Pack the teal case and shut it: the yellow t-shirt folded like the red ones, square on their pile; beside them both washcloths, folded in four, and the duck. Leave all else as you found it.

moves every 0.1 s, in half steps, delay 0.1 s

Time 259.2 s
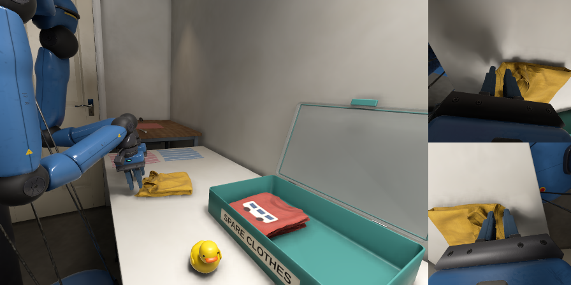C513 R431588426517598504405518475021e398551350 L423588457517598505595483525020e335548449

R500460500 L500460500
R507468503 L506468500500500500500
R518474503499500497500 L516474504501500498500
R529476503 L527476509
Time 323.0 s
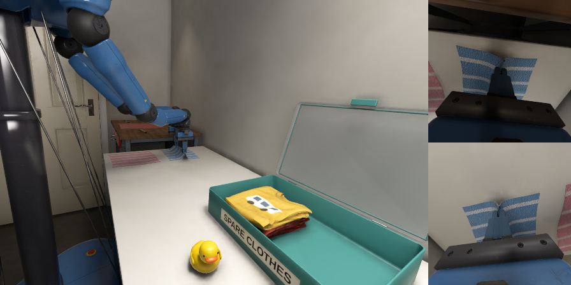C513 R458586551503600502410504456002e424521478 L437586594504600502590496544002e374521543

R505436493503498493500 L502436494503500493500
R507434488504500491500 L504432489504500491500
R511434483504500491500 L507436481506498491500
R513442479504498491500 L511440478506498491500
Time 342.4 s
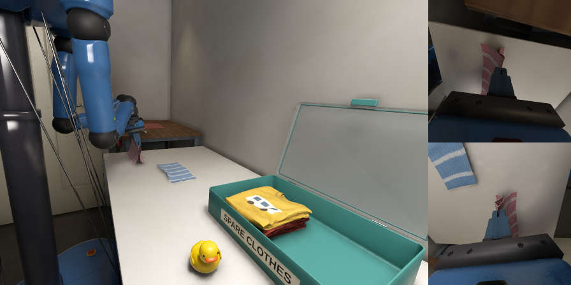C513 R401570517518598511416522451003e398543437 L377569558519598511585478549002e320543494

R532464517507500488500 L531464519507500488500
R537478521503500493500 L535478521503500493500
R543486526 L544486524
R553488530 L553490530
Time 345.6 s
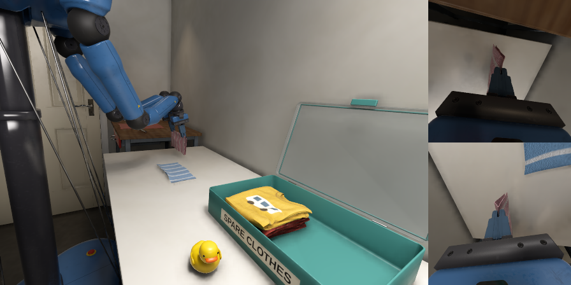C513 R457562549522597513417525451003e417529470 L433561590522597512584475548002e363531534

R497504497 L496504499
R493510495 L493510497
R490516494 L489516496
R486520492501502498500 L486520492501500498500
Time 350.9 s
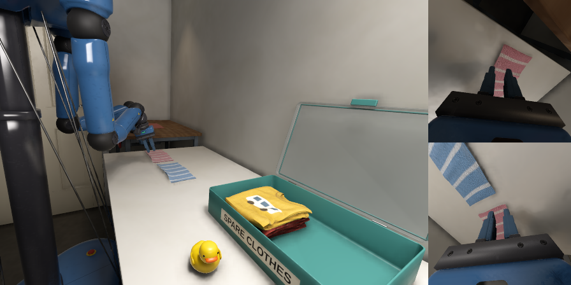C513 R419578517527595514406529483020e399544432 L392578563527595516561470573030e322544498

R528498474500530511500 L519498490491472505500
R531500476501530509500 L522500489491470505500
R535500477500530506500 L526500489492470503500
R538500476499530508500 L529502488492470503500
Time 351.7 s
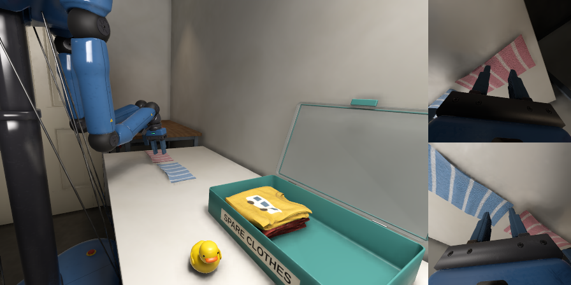C513 R434578506516599506405514528040e401544430 L403578557514598511523486596040e332544507

R541500478501532509500 L530502489492470503500
R539502477499530508500 L530502490492470503500
R539502479500530506500 L527502492491468505500
R536502480501530507500 L526502493491470505500
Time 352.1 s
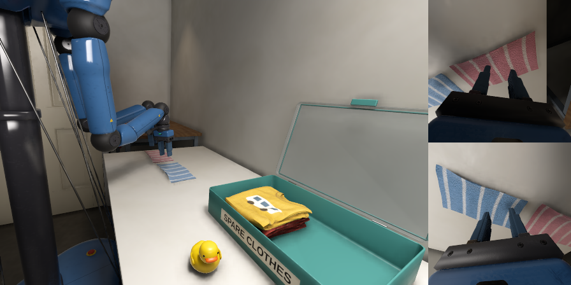C513 R442578500510599502414508550040e403544431 L410579555509599508500492600040e339543511

R533504481501530509500 L524502494492470503500
R529504482499530508500 L520502497492470503500
R526504483499530508500 L515504500494470504500
R522506487500530506500 L511506500495472502500
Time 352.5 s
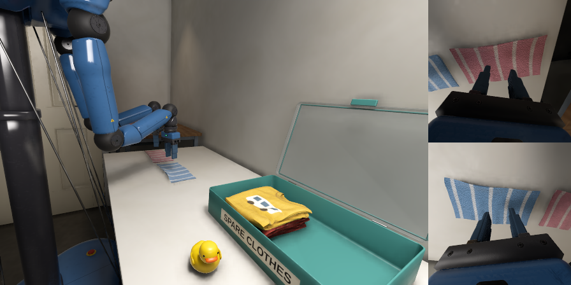C513 R450579496504600501427502569040e405543432 L415579554504600504477497597040e346542514

R517508490500528504500 L507508503495474502500
R512512492499522502500 L505512504497476503500
R509514495499518502500 L504514501499480502500
R506512496499514502500 L504512501500486500500
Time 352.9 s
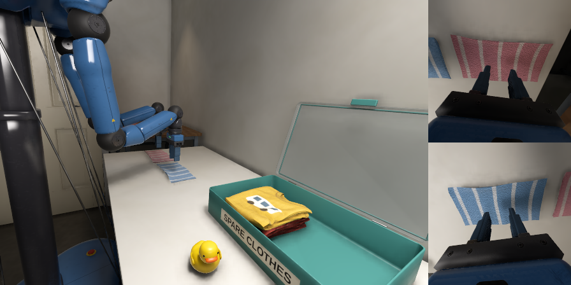C513 R454581494500600500443500582040e406543433 L417581554501600501458500591040e349541516

R503508497500510500500 L502508501500490500500
R501504498500506500500 L502504501500494500500
hold
hold
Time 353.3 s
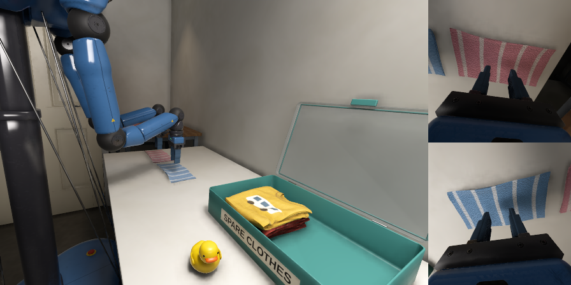C513 R455583493499600500450500586040e407543433 L418583555500600501450500587040e349540516

hold
R500506500 L500506500
R502512501 L499512502
R502520501500498500500 L499518502500498500500
R499524502 L499524504
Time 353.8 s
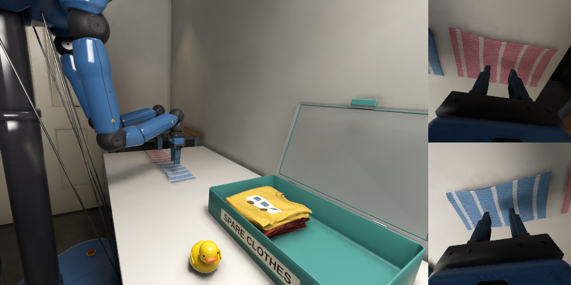C513 R455585493499600500450500587040e406543432 L418585555500600501450500587040e349541516

R499526502501498498500 L500526504500498500500
R499526502 L501526503
R499526502500498500500 L501524503500498500500
R501524503500496500500 L500524504
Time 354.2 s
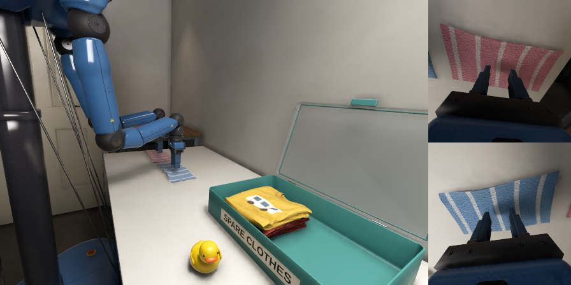C513 R455590494500600500449500586040e406543432 L418590556500600500449500586040e349541516

R501520503 L500520504500498500500
R500514500 L499514502
R500506500 L500506500
hold
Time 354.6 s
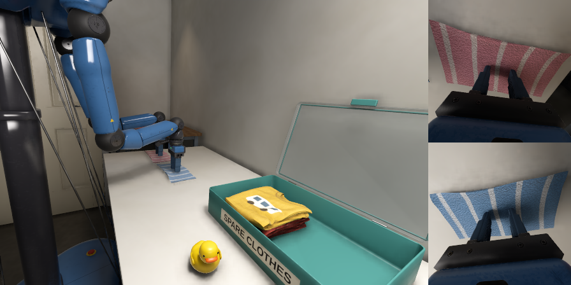C513 R455595494500600500447500585040e406543432 L418595556500600500448500585040e349541516

L500500500
R500500500
hold
R500502500 L500502500
R500504500
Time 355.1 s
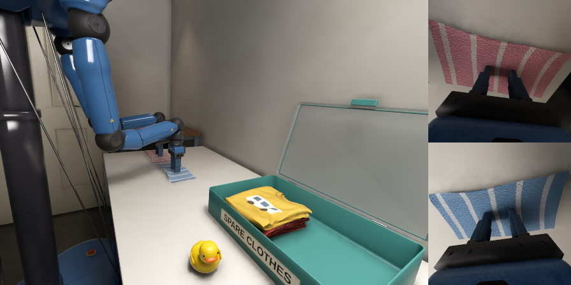C513 R455595494500600500447500585040e406543432 L418595556500600500448500585040e349541516

R500506500 L500504500
R500506500 L500504500
R500506500 L500504500
R500506500 L500504500
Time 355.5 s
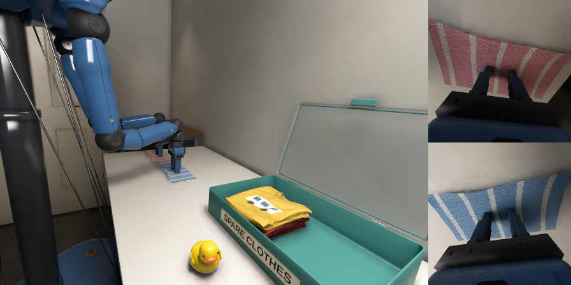C513 R455596494500600500447500585040e406543432 L418596556500600500448500585040e349541516

L500506500
hold
L500504500
hold
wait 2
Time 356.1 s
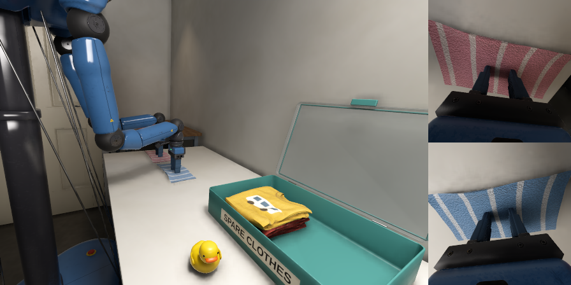C513 R455596494500600500447500585040e406543432 L418596556500600501448500585040e349540516

L500506500
hold
hold
L500504500
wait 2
R500506500500500500497 L500504500500500500497
R500506500500500500496 L500506500500500500496
R500506500500500500508 L500506500497500501508
R500504500500500500497
R500506500 L500504500500500500497
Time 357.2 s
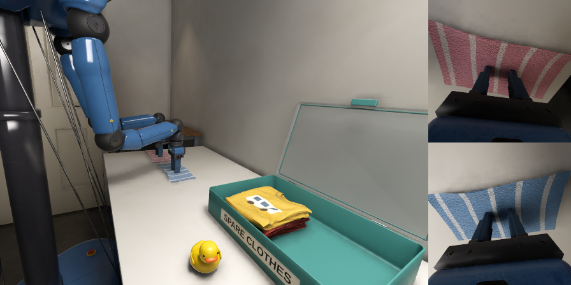C513 R455596494500600500447500585036e406543432 L418596556500600500448500585037e349540516

hold
hold
L500506500
R498506499500500500497
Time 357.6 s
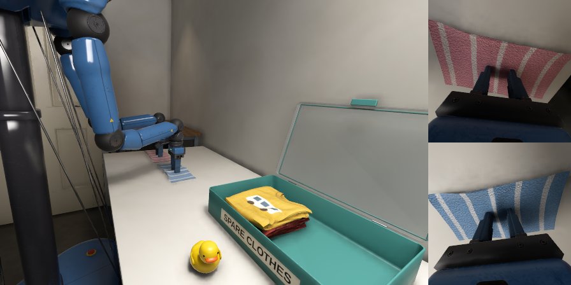C513 R455596494501600500447500585033e406543432 L418596556500600500448500585038e349541516

L498506499499500502497
R501506498497500501497
L500504500500500500497
R500506500500500500497
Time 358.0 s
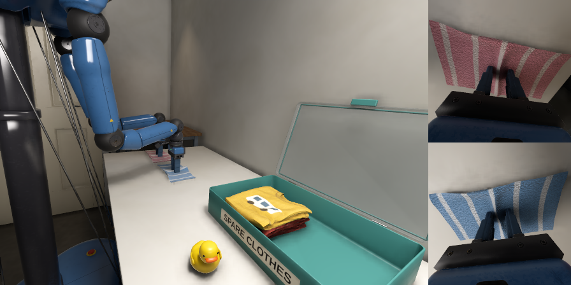C513 R455596494501600500447500585028e406543432 L418596556500600500448500585031e349540516

L498506499500500500497
R499506497500500500497
L500506500499500502497
R500506500499500502497
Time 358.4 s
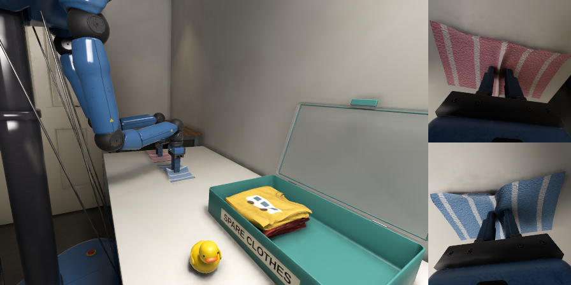C513 R455596494501600500447500585023e406543432 L418596556501600501448500585026e349541516

R500508500 L498506499500500500497
R500508500498500499497
L500506500499500502497
R498506499500500500497
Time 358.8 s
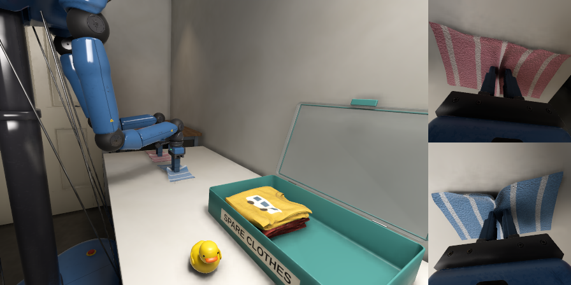C513 R455596494501600500447500585017e406543432 L418596556501600501448500585021e349541516

L500506500500500500497
R501506498499500502497
L498506499500500500497
R500508500500500500497
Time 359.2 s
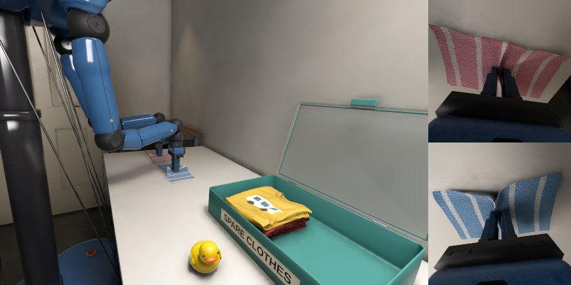C513 R455596494500600500447500585012e406543432 L418596556500600501448500585016e349541516

L500506500499500502497
R499508497498498499497
R501506498 L500508500500500500497
R500508500499500502500
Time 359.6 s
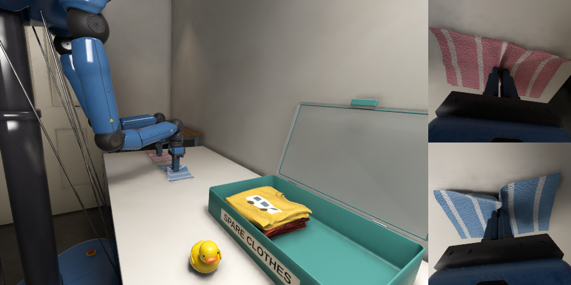C513 R455596494501600500447500585005e406543432 L418596556500600500448500585011e349540516

L498506499498500499497
hold
L499506502499498502500
R498506499
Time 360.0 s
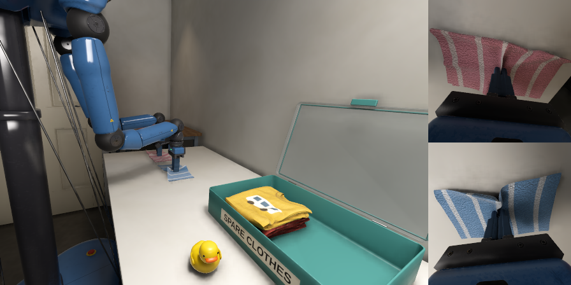C513 R455596494500600500447500585005e406543432 L418596556501600500448501585002e349541516

hold
R500506500500500500497 L498508499500500500496
hold
hold
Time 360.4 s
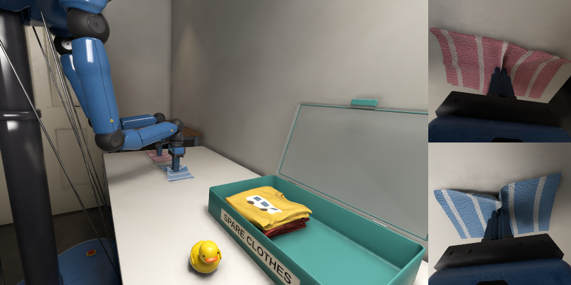C513 R455596494500600500447500585005e406543432 L418596556501600500447500585002e349541516

R500506500500500500508 L498508499499500502508
R500506500500500500497
hold
hold
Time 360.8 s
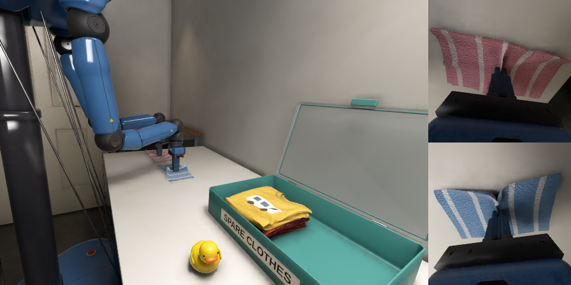C513 R455596494501600500447500585004e406543432 L418596556500600500447500585002e349540516

R498506499499500502508
R498506499499500502508
L498506499500502500538
hold
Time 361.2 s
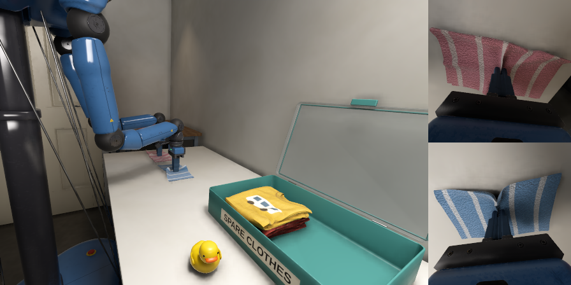C513 R455596494500600500447500585003e406543432 L418596556500600500447500585002e349540516

L500506500499500502500
hold
hold
L497504501
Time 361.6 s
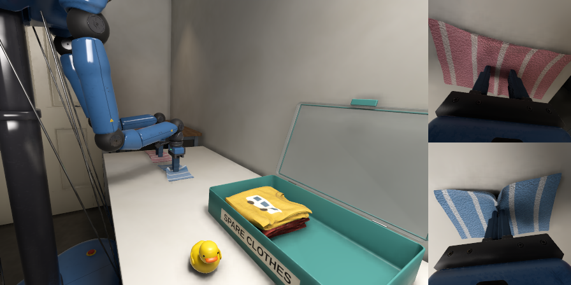C513 R455596494500600500447500585003e406543432 L418596556500600500447500585040e349540516

hold
L500504500
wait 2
R500496500500500500500
R501490498501500498500
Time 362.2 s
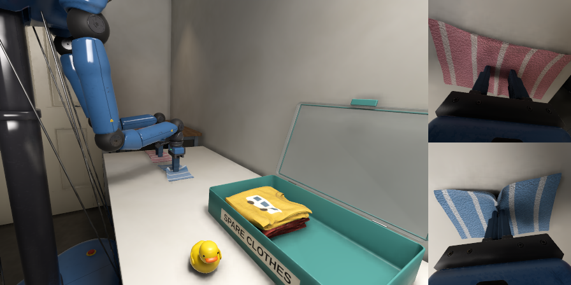C513 R455596494500600500447500585003e406543432 L418596556500600500447500585040e349540516

R501480498501500496500
R500470500501500496500
R499462502501500496500
R500458500501500496500
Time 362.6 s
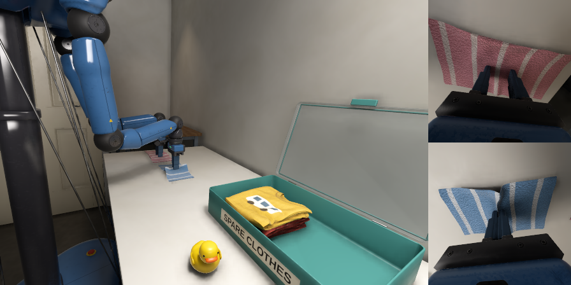C513 R455592494502600501447500585003e405543431 L418596556500600500447500585040e349540516

R500458500502500494500
R500458500502500494500
R500458500503500493500
R502458501506500491500
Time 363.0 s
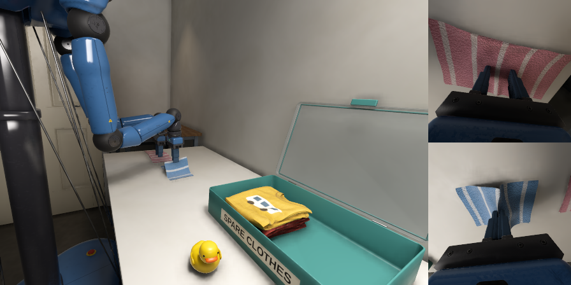C513 R455583494506600503447501585003e405543430 L418596556500600500447500585040e349540516

R500458500506500491500
R500458500504500491500
R502458501504500491500
R501458503506500491500
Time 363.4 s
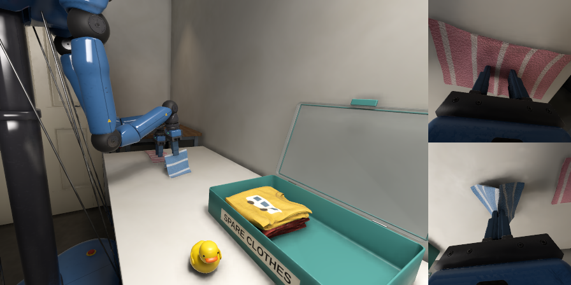C513 R455573494513599507447501585003e404544429 L418596556500600500447500585040e349540516

R499462502506500491500
R500466500503500493500
R502474501502500494500
R502482501
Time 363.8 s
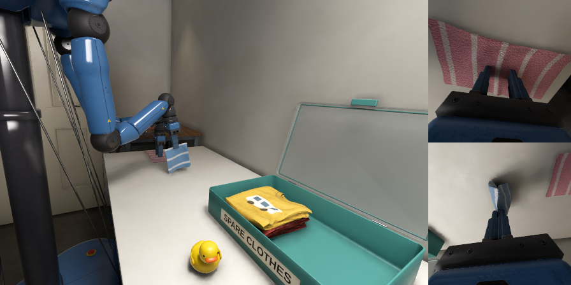C513 R455565494519598510447501585003e403544429 L418596556500600500447500585040e349540516

R500492500501500498500
hold
hold
hold
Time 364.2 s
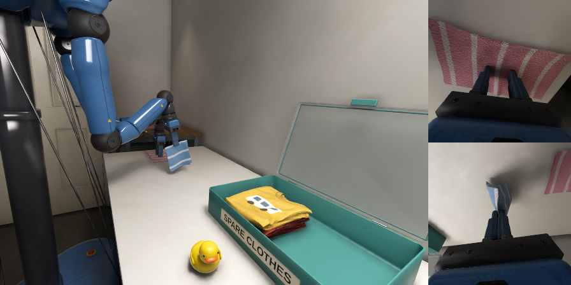C513 R455562494521597511447502585003e403544429 L418596556500600500447500585040e349540516

hold
hold
hold
hold
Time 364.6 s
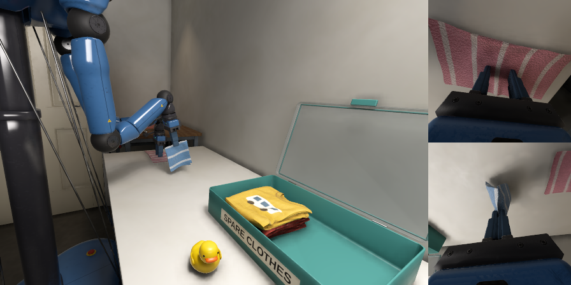C513 R455562494521597511447502585003e403544429 L418596556500600500447500585040e349540516

hold
hold
hold
hold
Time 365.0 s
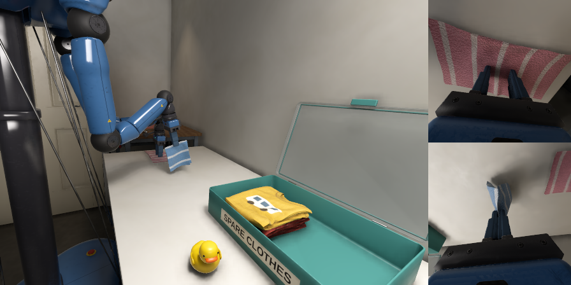C513 R455562494521597511447502585003e403544429 L418596556500600500447500585040e349540516

hold
hold
hold
hold
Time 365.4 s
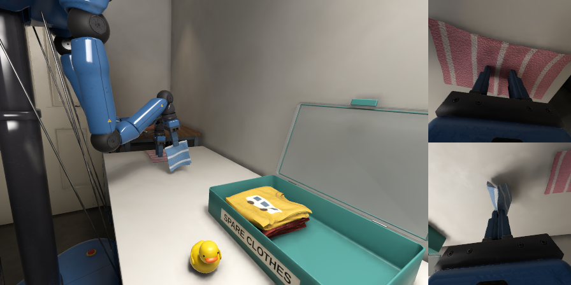C513 R455562494521597511447502585003e403544429 L418596556500600500447500585040e349540516

hold
hold
hold
hold
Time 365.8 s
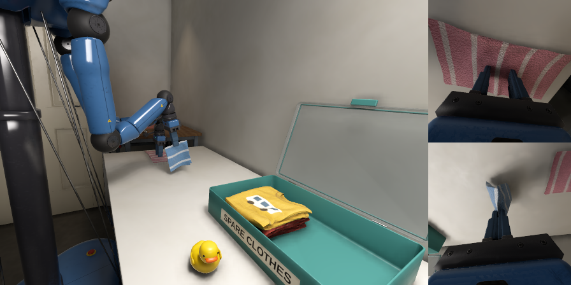C513 R455562494521597511447502585003e403544429 L418596556500600500447500585040e349540516

hold
hold
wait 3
L500496500
L498494499
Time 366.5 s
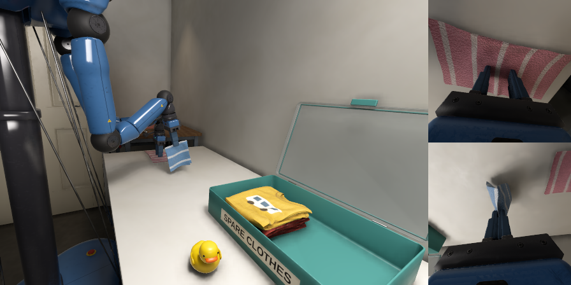C513 R455562494521597511447502585003e403544429 L418596556500600500447500585040e349540516

L496490499
R500498500 L495488496
L491490494
L489494491
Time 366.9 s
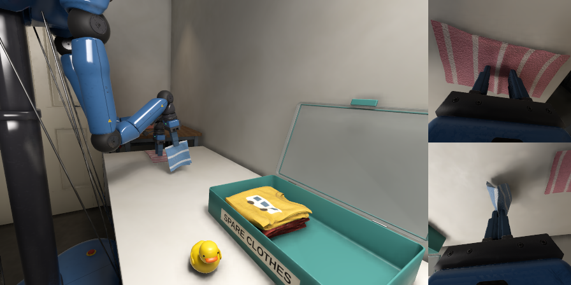C513 R455562494521597511447502585003e403544429 L417594556500600500447500585040e348541516

L487500490500502500500
L487502490
L490506494
L493508495
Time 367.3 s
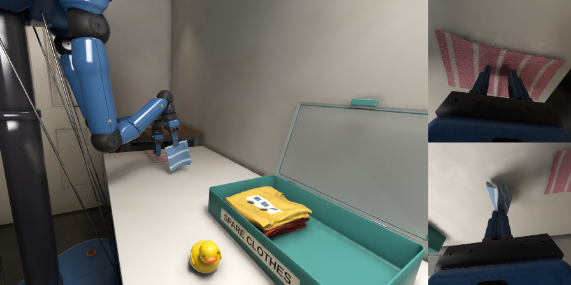C513 R455562494521597511447502585003e403544430 L415594554500600500448500586040e346541514

L496506499
hold
hold
hold
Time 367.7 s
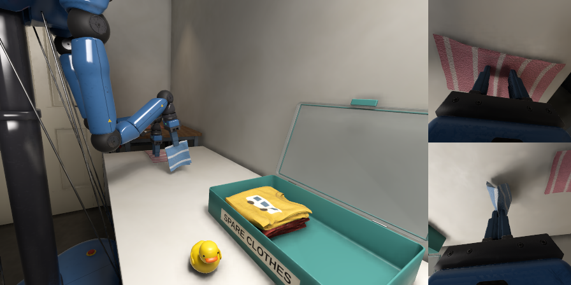C513 R455562494521597511447502585003e403544430 L414595554500600500448500586040e345542514

L500500500
L500504500
L500506500
L500506500
L500508500
L500508500
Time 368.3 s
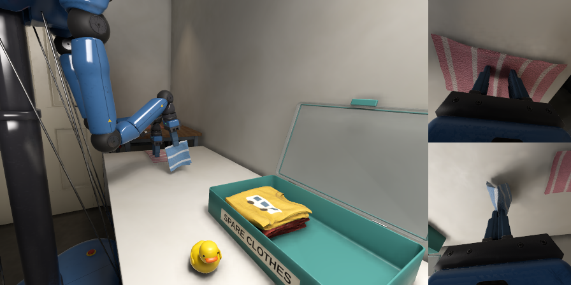C513 R455562494521597511447502585003e403544430 L414596554500600500448500586041e345542514

L500508500500500500497
L500508500500500500509
hold
hold
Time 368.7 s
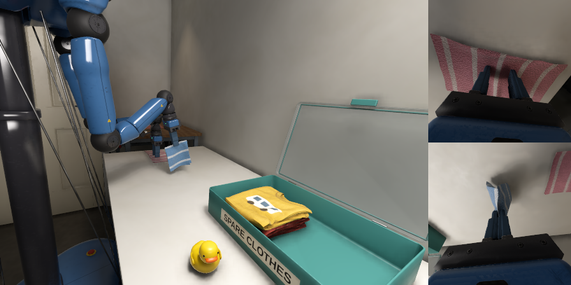C513 R455562494521597511447502585003e403544429 L414596554500600500448500586041e345542514

hold
L498506499
hold
hold
L498508499
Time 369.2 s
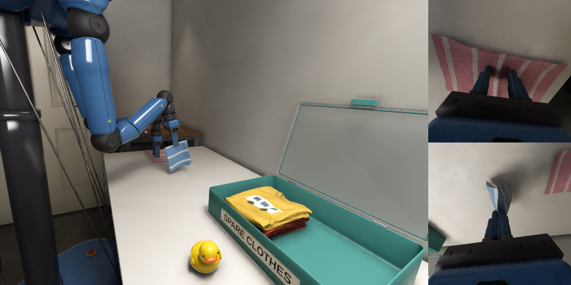C513 R455562494521597511447502585003e403544429 L414596554500600500448500586039e345542514

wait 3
L498508499498500499497
hold
hold
L498506499500500500508
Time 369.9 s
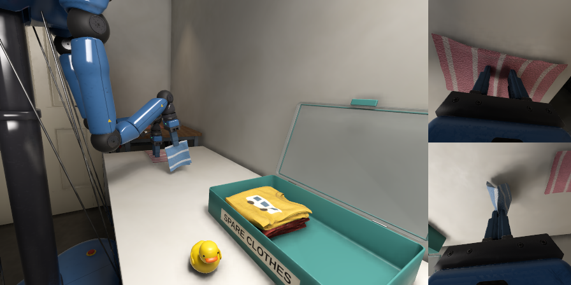C513 R455562494521597511447502585003e403544429 L414596554501600500448501586039e344542514

L498508499500500500497
hold
hold
L498506499499500502497
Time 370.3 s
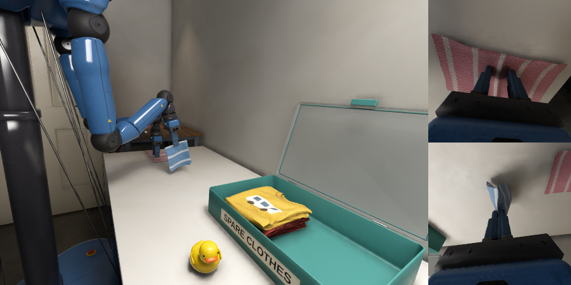C513 R455562494521597511447502585003e403544429 L414596554501600500448500586034e344542514

hold
L500508500498500499497
hold
L498508499500500500497
